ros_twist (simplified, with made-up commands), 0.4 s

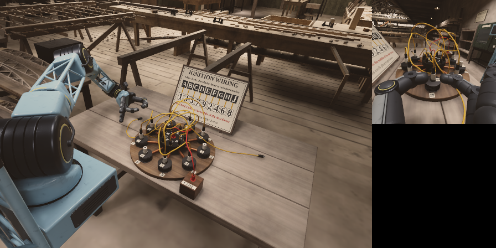R 705 217 996, -22 -97 -8, -98 22 1, 24, tips 0 -24 158, 30 123 159, 0 23 160, -30 125 157. Base. Camera -121 -454 1621, 75 35 -56, 46 -88 6

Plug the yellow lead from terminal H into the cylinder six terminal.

twist: {linear: {x: 0.015, y: 0.034, z: 0.015}, angular: {x: 0.73, y: -0.17, z: -0.23}}
gripper: {position: 0.024}
thumb: {thumb_x: 0.000, thumb_y: 0.000, thumb_z: 0.000}
index: {index_x: 0.000, index_y: 0.000, index_z: 0.000}
middle: {middle_x: 0.000, middle_y: 0.000, middle_z: 0.000}
ring: {ring_x: 0.000, ring_y: 0.000, ring_z: 0.000}
cmd_vel: {linear: {x: 0.000, y: 0.000}, angular: {z: 0.000}}
